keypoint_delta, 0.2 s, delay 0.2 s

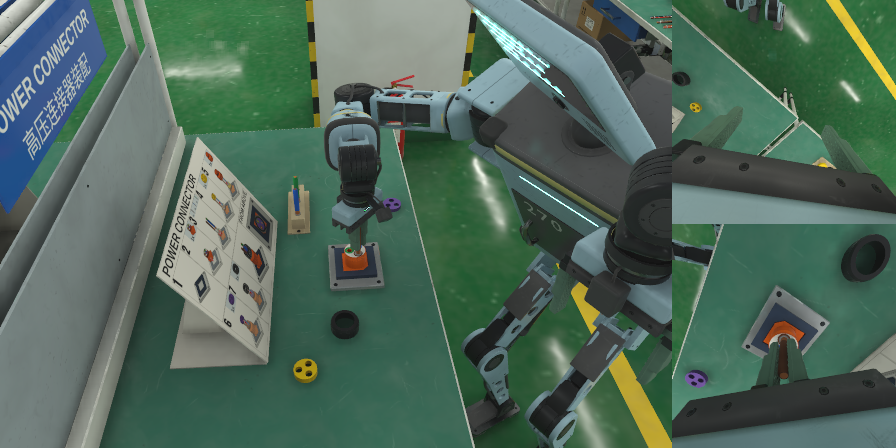R 21 807 854, 0 100 -1, -65 0 -76, 11. L 292 523 384, 0 100 0, 54 0 -84, 110. Base. Camera 898, -2 66 75, 100 3 0

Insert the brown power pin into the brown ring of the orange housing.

R499508499495500494509500510 L497501499501499501501499501 B500500500
